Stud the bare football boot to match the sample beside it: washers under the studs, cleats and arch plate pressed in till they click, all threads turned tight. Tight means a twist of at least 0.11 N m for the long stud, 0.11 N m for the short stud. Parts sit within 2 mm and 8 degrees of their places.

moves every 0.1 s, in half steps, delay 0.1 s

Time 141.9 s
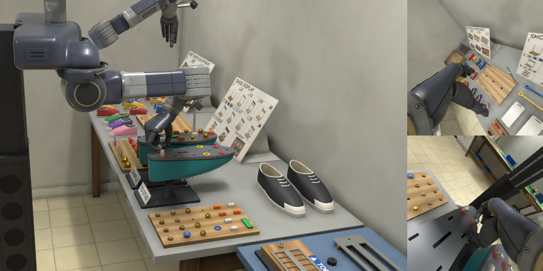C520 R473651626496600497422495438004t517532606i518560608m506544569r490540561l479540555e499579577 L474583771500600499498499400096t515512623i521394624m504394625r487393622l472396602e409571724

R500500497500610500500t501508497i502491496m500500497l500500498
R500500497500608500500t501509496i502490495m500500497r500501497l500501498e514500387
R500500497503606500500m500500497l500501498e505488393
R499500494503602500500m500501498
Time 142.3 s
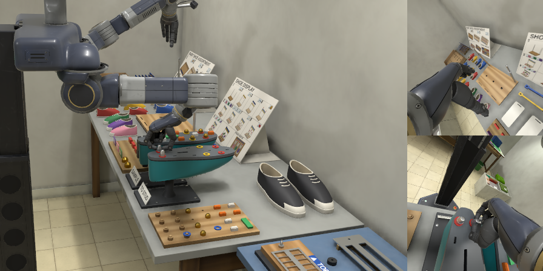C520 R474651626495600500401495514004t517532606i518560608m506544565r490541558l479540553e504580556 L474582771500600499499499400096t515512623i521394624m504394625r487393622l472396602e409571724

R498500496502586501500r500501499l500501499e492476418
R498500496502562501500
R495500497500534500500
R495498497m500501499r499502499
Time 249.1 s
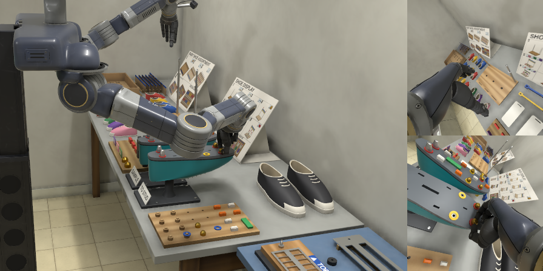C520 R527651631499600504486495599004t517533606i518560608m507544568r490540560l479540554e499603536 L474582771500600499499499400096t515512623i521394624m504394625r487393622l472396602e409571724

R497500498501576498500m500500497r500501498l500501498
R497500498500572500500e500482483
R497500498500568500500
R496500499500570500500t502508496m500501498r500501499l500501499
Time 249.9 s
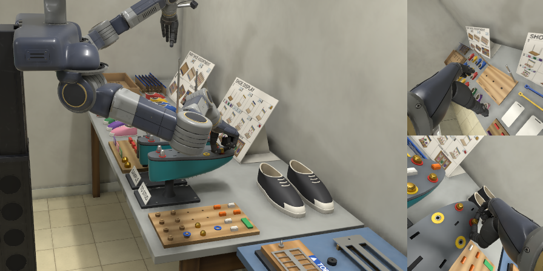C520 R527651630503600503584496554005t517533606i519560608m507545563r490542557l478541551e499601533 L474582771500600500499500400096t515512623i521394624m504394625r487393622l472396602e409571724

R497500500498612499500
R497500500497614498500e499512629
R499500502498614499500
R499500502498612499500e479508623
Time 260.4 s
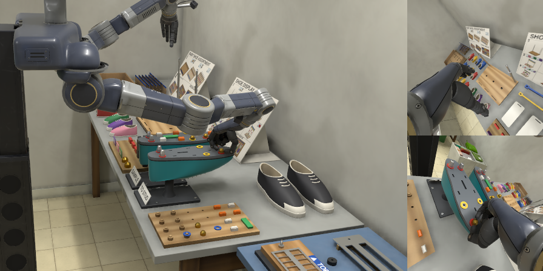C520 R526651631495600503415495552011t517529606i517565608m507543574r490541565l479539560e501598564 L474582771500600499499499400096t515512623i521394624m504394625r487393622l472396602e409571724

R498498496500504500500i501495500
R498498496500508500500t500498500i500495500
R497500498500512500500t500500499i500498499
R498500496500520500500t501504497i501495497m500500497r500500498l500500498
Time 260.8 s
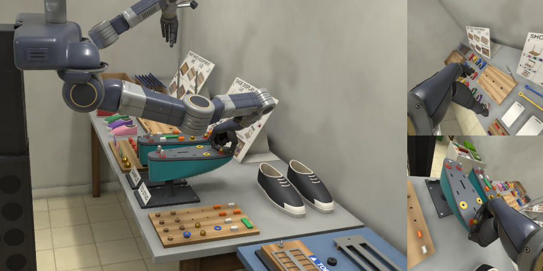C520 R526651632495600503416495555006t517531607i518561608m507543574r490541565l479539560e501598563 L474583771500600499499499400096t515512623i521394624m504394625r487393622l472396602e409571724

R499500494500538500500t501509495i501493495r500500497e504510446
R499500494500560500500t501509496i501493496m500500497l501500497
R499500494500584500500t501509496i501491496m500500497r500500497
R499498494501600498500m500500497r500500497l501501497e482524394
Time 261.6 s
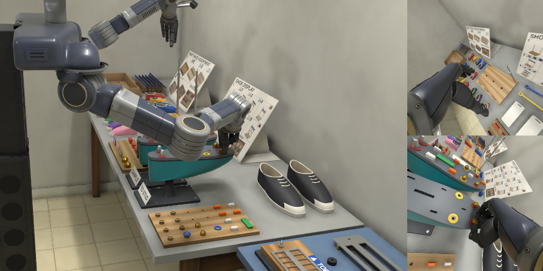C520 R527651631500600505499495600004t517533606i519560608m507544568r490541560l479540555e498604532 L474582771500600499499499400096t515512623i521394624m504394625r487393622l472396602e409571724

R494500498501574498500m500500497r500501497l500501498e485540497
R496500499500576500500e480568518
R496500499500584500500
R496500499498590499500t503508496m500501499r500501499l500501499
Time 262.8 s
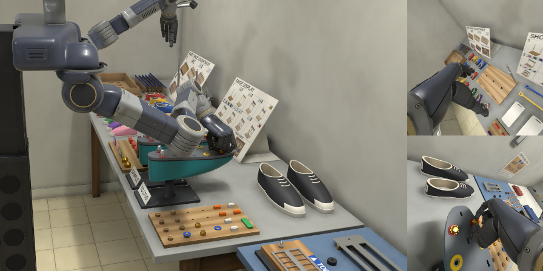C520 R526651630504600498585496448005t516533606i519560608m507545563r490543556l478542551e495613567 L474582771500600499499499400096t515512623i521394624m504394625r487393622l472396602e409571724

R500500500498546499500e509434543
R501498498500520500500
hold
hold
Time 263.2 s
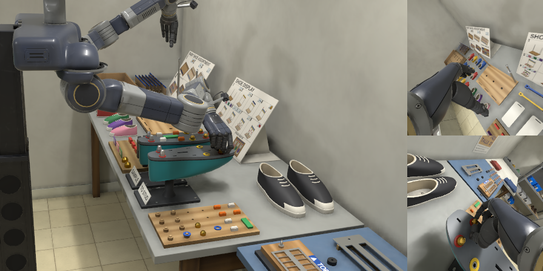C520 R525652630503600496561495421005t517533606i519560608m507545563r490543556l478542551e497601576 L474583771500600499499499400096t515512623i521394624m504394625r487393622l472396602e409571724

R501500498498494499500t502506498i500494497
R501500498498484499500t500501499i500498499
R503498500500462500500t500499500i500501500
R504498498499438502500t500497500i501502500e517492448
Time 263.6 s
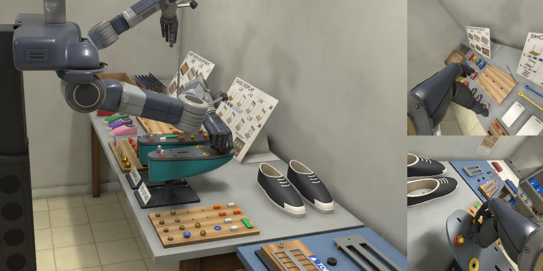C520 R525652630504600496565495424005t516533606i518560608m507545563r490543556l478542551e497601575 L474582771500600499499499400096t515512623i521394624m504394625r487393622l472396602e409571724

R502500497499414502500t500496501i500503500
R502500497500396500500e521482395
R501498496500386500500t500498500
R501498496500384500500i500501500m500500501e504480377
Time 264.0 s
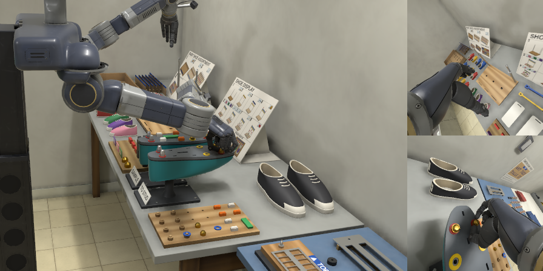C520 R526652630505600499597495475010t516529607i518564608m507545563r490543556l478542551e502599559 L474583771500600499499499400096t515512623i521394624m504394625r487393622l472396602e409571724

R500500497500388500500
R500498497500392500500t501501500m500499505r500500503l500499501e488480403
R500496500503406500500m500500506r500499504l501497503e490468431
R503498500503424500500i499500500m500500506r500498507l501498505e494464457
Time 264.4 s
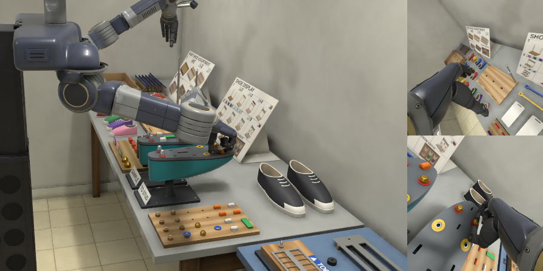C520 R526652630504600501583496555011t516528606i518565608m507544565r490543556l478541552e501595535 L474582771500600499499499400096t515512623i521394624m504394625r487393622l472396602e409571724

R503498500502434501500m499500506r500499504l501499503
R503498500502436501500r500501503l500500502
R503498500503436500500r500500502l500500502
R504498498501438498500m500500501r500499503
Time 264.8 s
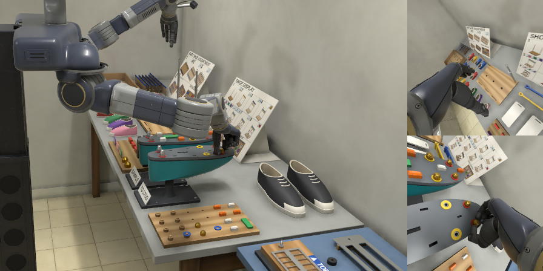C520 R526652631502600504544496590010t517529606i517565608m506544573r490541562l479539556e500590528 L474583771500600499499499400096t515512623i521394624m504394625r487393622l472396602e409571724

R501498498500438500500
R499498502500428500500l500500502e497564539
R496498502500414500500e498572568
R496502499500406500500m500500501
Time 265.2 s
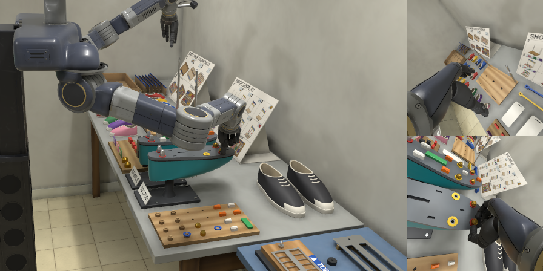C520 R527651631500600505496495600010t517529606i517565608m506544573r490540565l478539558e499599532 L474582771500600499498499400096t515512623i521394624m504394625r487393622l472396602e409571724

R496502499500400500500
R497498500500400500500
R496498499500412500500r500500501e505458624
R496496499500430500500
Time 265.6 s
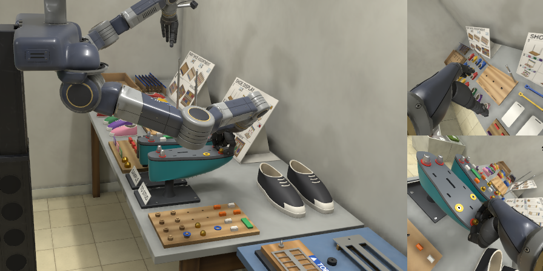C520 R526652631496600504431494572010t517529606i517565608m506543574r490540565l478539559e501602553 L474583771500600499499499400096t515512623i521394624m504394625r487393622l472396602e409571724

R498496496500460497500
hold
R499498494498498499500
hold
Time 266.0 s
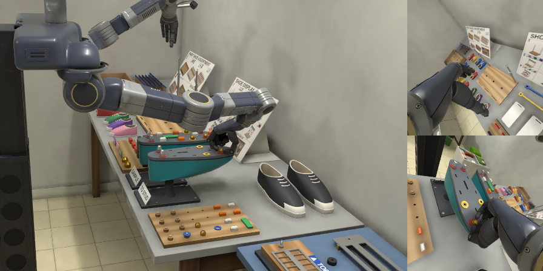C520 R526652632495600503411495546010t517529607i517565608m506543574r490540566l478539559e501597567 L474583771500600499499499400096t515512623i521394624m504394625r487393622l472396602e409571724

hold
Rt500504500i500496500
R497498498500502500500t500505500i501495500
R496498495500504500500i501494500
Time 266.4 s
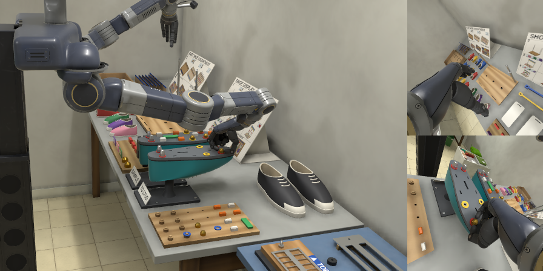C520 R526652632495600502411495546009t517530607i517564608m506543574r490540566l478539559e501597568 L474583771500600499499499400096t515512623i521394624m504394625r487393622l472396602e409571724

R496498495500508500500t500498500i501494500
R498500496500512500500t501501498i501496498
R498500496501520498500t502509495i502491494m500500497r500500497l501500498
R499500494501538498500t503517491i503486490e506512440
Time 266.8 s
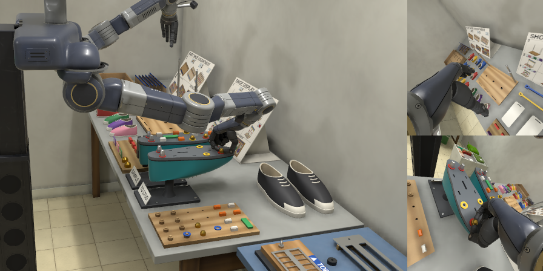C520 R526652632495600502414495551006t517530607i518559609m506543574r490540566l478539559e501597565 L474583771500600499499499400096t515512623i521394624m504394625r487393622l472396602e409571724

R499498494500558500500t503518491i503485490m500500497r500500497l501501497
R499498494500582500500t502519490i503483490m500500497r500500497
R499498494500600500500m500500497r500500497l501500498e485526386
R499498494503598500500m500500497r500500497l500500498e486502399
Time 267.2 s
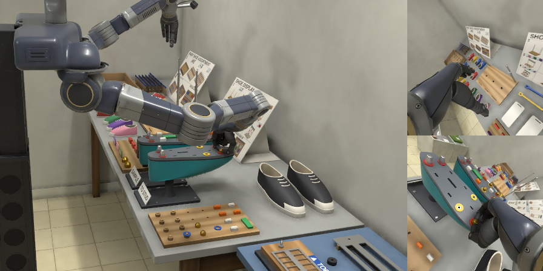C520 R527652631497600503442496582004t517532606i518559608m506543570r490540563l479540556e501602548 L474583771500600499499499400096t515512623i521394624m504394625r487393622l472396602e409571724

R499500494503590500500i503482489m500500497r500500497l500500498
R498500496500582500500e494470447
R498498496500574500500t504518490m500500497r500501497l500501498
R498500496501566498500e506446482
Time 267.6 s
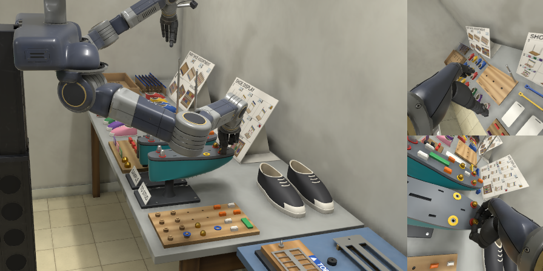C520 R527652631500600504507496600004t516533606i518560608m506544567r490540559l479540554e499599530 L474582771500600499499499400096t515512623i521394624m504394625r487393622l472396602e409571724

R498500496501564498500
R497500498500564500500m500501498r499501499l500501498
R497500498500568500500
R497500498500570500500
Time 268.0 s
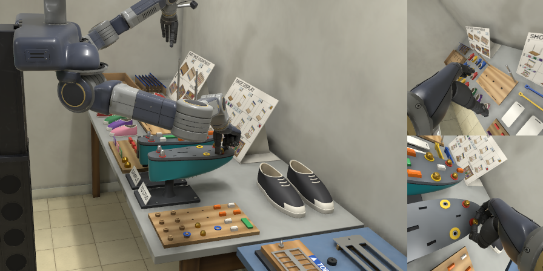C520 R527652630503600504553495585004t517532607i518559608m506544564r490541557l478541552e500591528 L474583771500600499499499400096t515512623i521394624m504394625r487393622l472396602e409571724

R497498498501564498500m500501499r500501499e508514540
R497498498501558498500
R497498498500556500500
R498498499500554500500e508508557
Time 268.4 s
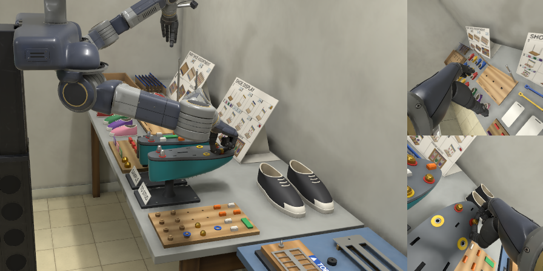C520 R527652630505600503586494551005t516533607i518559608m506545563r490542556l478542551e501593535 L474582771500600499499499400096t515512623i521394624m504394625r487393622l472396602e409571724

R498500499500554500500
R498500499498554499500
R498500499497554500500
R498500499499554502500e500504562
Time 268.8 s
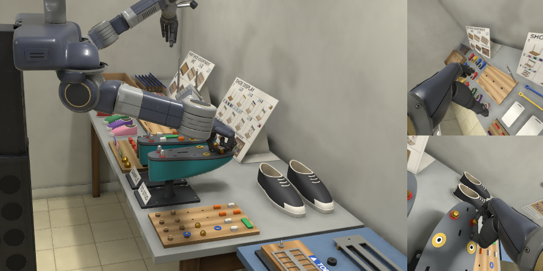C520 R526652630506600501599494513005t515533607i518559608m506545563r490542556l478542551e502596547 L474582771500600499499499400096t515512623i521394624m504394625r487393622l472396602e409571724

R497500498500554500500
R497500498498554499500
R497500498497554500500
R497500498499554502500
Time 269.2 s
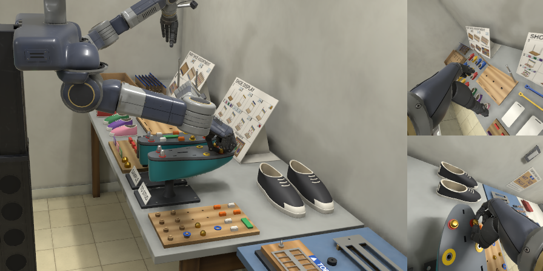C520 R526652630506600499596494474005t514533607i518560609m506545563r490542556l478542551e502597559 L474583771500600499499499400096t515512623i521394624m504394625r487393622l472396602e409571724

R497500498499554502500t508518489e488506555
R497500498499554502500
R498500499500554500500
R497500500500550500500
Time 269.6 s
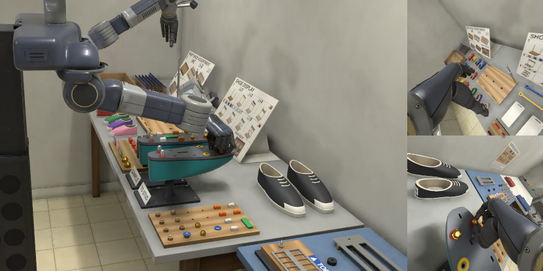C520 R526652629504600497579495439004t512533607i518559608m506545563r490542556l478542551e500599570 L474582771500600499499499400096t515512623i521394624m504394625r487393622l472396602e409571724

R500500500499536502500t510518489i504483489
hold
hold
Rt509517490i503485490
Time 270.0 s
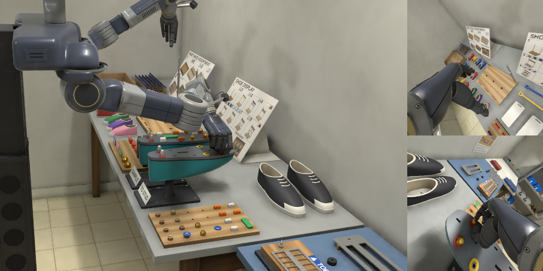C520 R525652629503600496561495421004t512533607i518559608m506545563r490542556l478542551e497601576 L474582771500600499499499400096t515512623i521394624m504394625r487393622l472396602e409571724

Rt505508496i501493496
R502500501t500499500i499500500
Rt499498500i499502500
Rt500496500i499503500
Rt500495502i499504500
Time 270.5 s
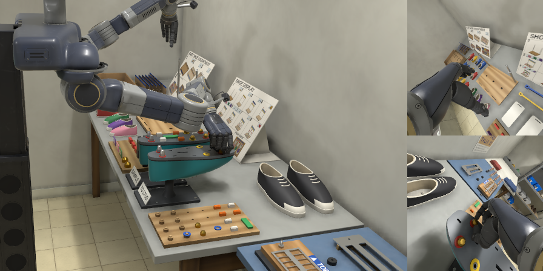C520 R526652630503600496561495421006t511532607i518561609m506545563r490542556l478542551e497601576 L474583771500600499499499400096t515512623i521394624m504394625r487393622l472396602e409571724

Rt502493500i499507499m500499504r500498502l500499501
R495498497500500500500t505493500m500499506r500498506l501498506
Rt506497499i500503499l500499504
Rt504501500m500500506l500499503
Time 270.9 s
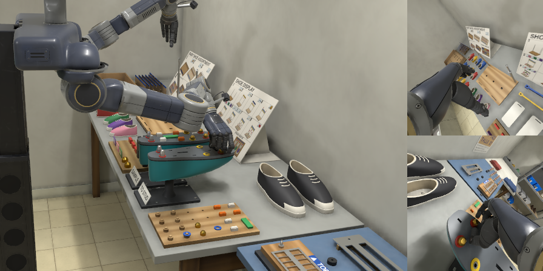C520 R526652630503600496561495421017t514525607i517568608m506544567r490540560l479540554e497601576 L474583771500600499499499400096t515512623i521394624m504394625r487393622l472396602e409571724

Rm500500505r500500502l500500502
Rm500499505r500500502
R500498497r500500502
R498486496r500500502l500500502e504480501
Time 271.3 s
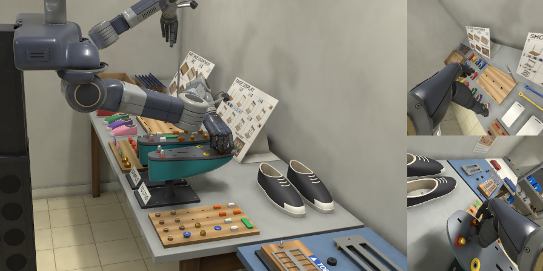C520 R526652630503600496561495421015t517526607i517568608m506544573r490540563l478540557e497601576 L474583771500600499499499400096t515512623i521394624m504394625r487393622l472396602e409571724

R499470494r500500502e509464501
R499468492500484500500r500500502e514458483
R495478489500462500500l501500501e520450465
R494486484500440500500e523442443
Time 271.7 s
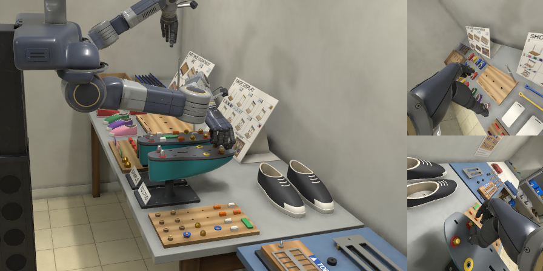C520 R525647629504600496568495427014t517526607i517568608m506543574r490540566l478540558e499595575 L474583771500600499499499400096t515512623i521394624m504394625r487393622l472396602e409571724

R493492478500422500500e522456417
R493496475500414500500l500499501e517472401
R493498475500412500500e508488395
R492498477502412501500
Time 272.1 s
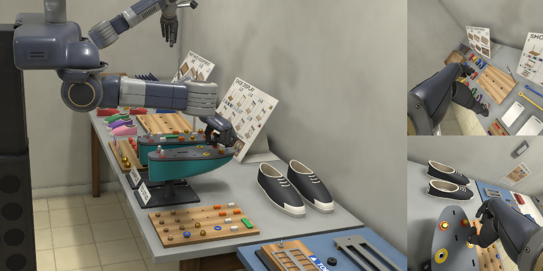C520 R525645625505600498597494476014t517526607i517568608m506543574r490540566l479539559e504585558 L474582771500600499499499400096t515512623i521394624m504394625r487393622l472396602e409571724

R493498478502412501500
R493496478500412500500e481486388
R492498477500412500500e474482395
R493498478502416501500e469480409 Le503500500
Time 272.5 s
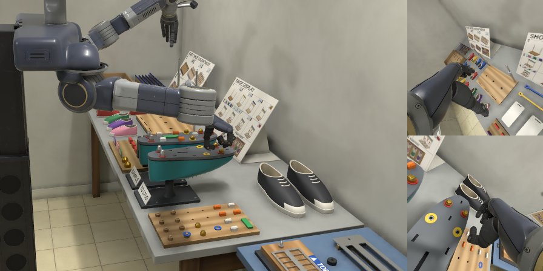C520 R523645621505600501591495542014t517526607i517568608m506543574r490540566l479539560e502583534 L474582771500600499498499400096t515512623i521394624m504394625r487393622l472396602e409571724

R495498479502422501500
R497498480502428501500
R499496484502434501500
R500496486502440501500
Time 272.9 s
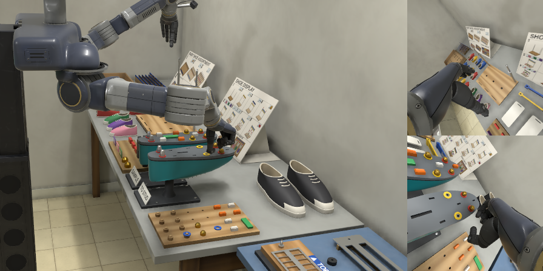C520 R522645617503600503554496584014t517526607i517568608m506543574r490540566l479539560e496578517 L474582771500600499499499400096t515512623i521394624m504394625r487393622l472396602e409571724

R500498486502440501500
R498498486500436500500e491588489
R494498484500432500500e495596507
R494502481502424501500e504566525
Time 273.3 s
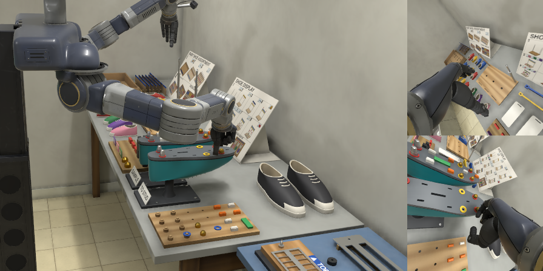C520 R521645614501600505510495599014t517526607i517568608m506543574r490540566l479539560e493587513 L474583771500600499499499400096t515512623i521394624m504394625r487393622l472396602e409571724

R494502481500416500500e517534544
R490514469500422500500e515522538
R484530450500434500500e503522517
R479548433500448500500e492524497
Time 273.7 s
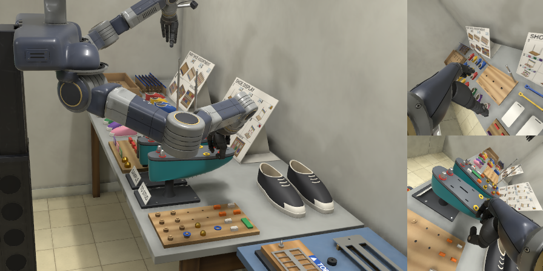C520 R520647609497600505455494589014t517526607i517568608m506543574r490540566l479539560e495597519 L474583771500600499499499400096t515512623i521394624m504394625r487393622l472396602e409571724

R477562422500458500500e484526484
R478568418498464499500
R478570418498464499500
R477568419500464500500
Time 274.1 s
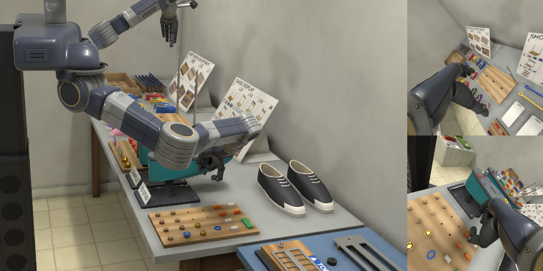C520 R515661592496600504430495571014t517526607i517568608m506543574r490540566l479539560e491603516 L474582771500600499499499400096t515512623i521394624m504394625r487393622l472396602e409571724

R477568422500464500500e482518484
R478570428498468499500e487516491
R481570437498472499500e491520499
R487560456497482500500e493518503
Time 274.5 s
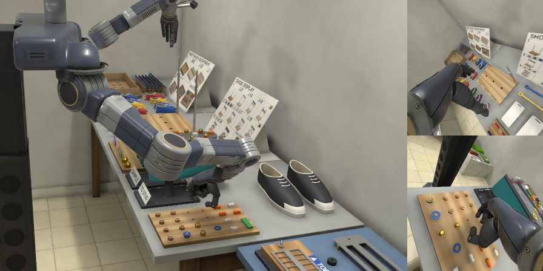C520 R510676576496600503414495551014t517526607i517568608m506543574r490540566l479539560e487608512 L474582771500600499499499400096t515512623i521394624m504394625r487393622l472396602e409571724

R494544481500492500500
R498526496500498500500
R498510499
hold
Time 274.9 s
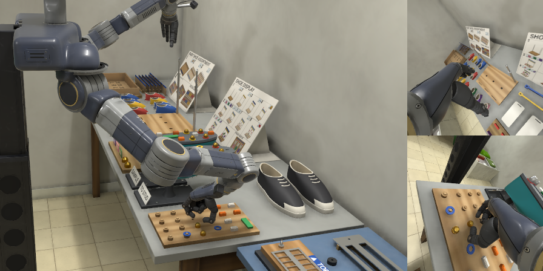C520 R509685572495600503411494546014t517526607i517568608m506543574r490540566l479539560e485612512 L474582771500600499499499400096t515512623i521394624m504394625r487393622l472396602e409571724

hold
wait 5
R496508499
R493518503
R493520503
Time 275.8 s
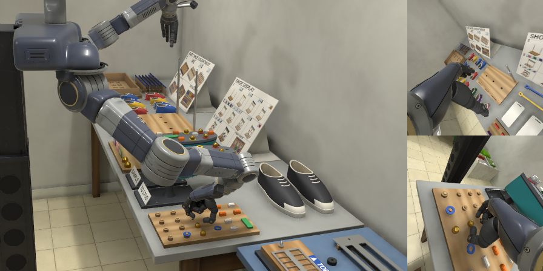C520 R509685572495600502411495546014t517526607i517568608m506543574r490540566l479539560e485612512 L474582771500600499499499400096t515512623i521394624m504394625r487393622l472396602e409571724

R497518500
R498516499
R498514499
hold
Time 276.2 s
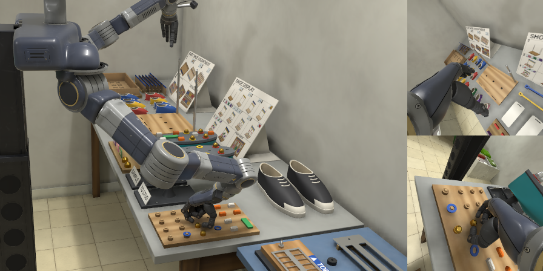C520 R509689573495600502411495546014t517526607i517568608m506543574r490540566l479539560e485615514 L474582771500600499499499400096t515512623i521394624m504394625r487393622l472396602e409571724

hold
hold
Rt500505499i500495500
hold
Rt501504500
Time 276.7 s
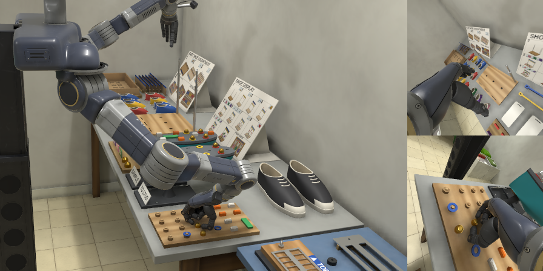C520 R509690573495600502411495546011t517529606i517565608m506543574r490540566l479539560e485615514 L474582771500600499499499400096t515512623i521394624m504394625r487393622l472396602e409571724

Ri501495500
Rt500501500
Rt500502500i501495500
Rt500500499i500499499
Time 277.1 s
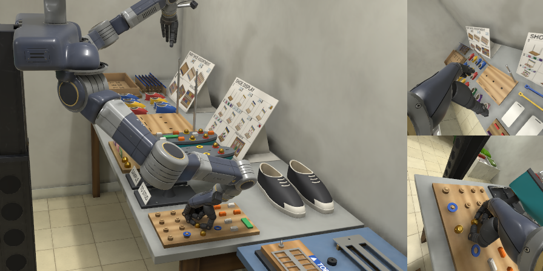C520 R509690573495600502411495546006t517531607i518561608m506543574r490540566l479539560e485615514 L474582771500600499499499400096t515512623i521394624m504394625r487393622l472396602e409571724

R498500499t501504497i501496497m500500498r500500498l501501498
Rt501507496i501493495m500500497r500500497
Rt501508496m500500497l501500497
Rt500508497i501491497m500500497r500500497l501500497
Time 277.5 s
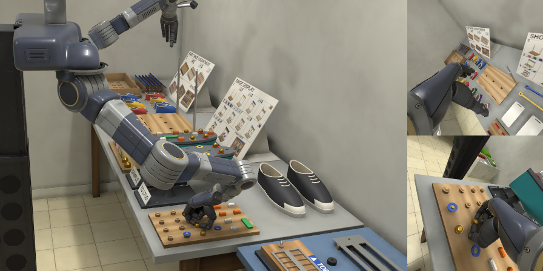C520 R509690573495600502411495546005t518532606i518560607m506543572r490540564l479540558e485615514 L474582771500600499499499400096t515512623i521394624m504394625r487393622l472396602e409571724

Rm500500497r500500497
Ri502491496m500500497r500500497l500500498
Rt501508496m500500497r500500497l500500498
hold
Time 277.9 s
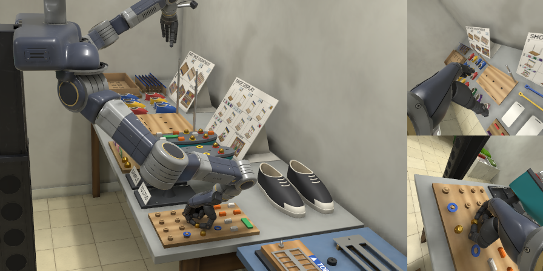C520 R509690573495600502411495546004t518532606i518560608m506543568r490540561l479539555e485615514 L474582771500600499499499400096t515512623i521394624m504394625r487393622l472396602e409571724

Ri501491495m500500497r500501497l500501498
R498498499
R498488499
R497476500m500501498r499501498l500501498
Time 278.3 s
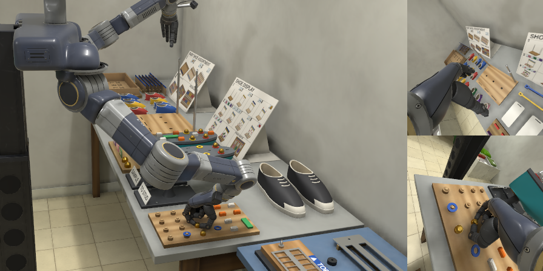C520 R509690573495600502411495546004t518532606i518560608m506543565r490541558l479540553e485615514 L474582771500600499499499400096t515512623i521394624m504394625r487393622l472396602e409571724

R499466509500502500500e506480495
R498458520500506500500
R498444538500510500500m500501499r500502499l500501500
R497428552500512500500
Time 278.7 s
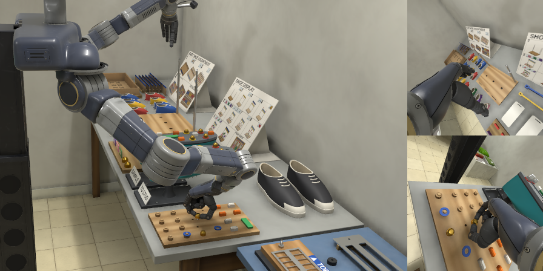C520 R508682576495600502413495548005t518532606i518560608m506544563r490542556l478541551e486612513 L474582771500600499499499400096t515512623i521394624m504394625r487393622l472396602e409571724

R497418562500514500500e521472512
R496416564500516500500e524470517
R498416565500516500500e525468520
R497416566500516500500e525466523
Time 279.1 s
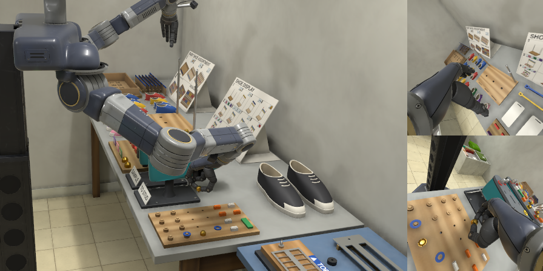C520 R508665590496600502418495558005t518532606i518560608m506545563r490543556l478542551e489606515 L474582771500600499499499400096t515512623i521394624m504394625r487393622l472396602e409571724

R496420568500516500500e526466529
R497426574502516501500e526468536
R497442584502512501500e531474557
R499462595500508500500e530482571
